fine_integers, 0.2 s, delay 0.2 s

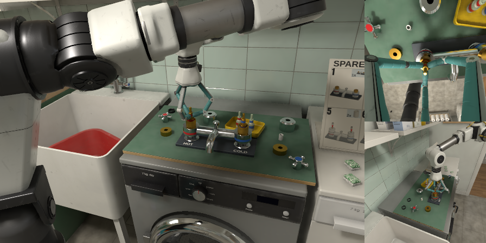R 314 -473 940, 0 0 -100, -95 -30 0, 10, tips 0 -11 166, 10 6 167, -9 5 167. Base. Camera -461 -253 1383, 85 -21 -48, -27 -96 -6
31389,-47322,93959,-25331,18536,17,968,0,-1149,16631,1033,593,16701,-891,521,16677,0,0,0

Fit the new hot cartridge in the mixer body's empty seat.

31447,-47342,93599,-25334,18527,-12,1192,0,-1256,16628,1135,709,16687,-1020,631,16670,2,2,2
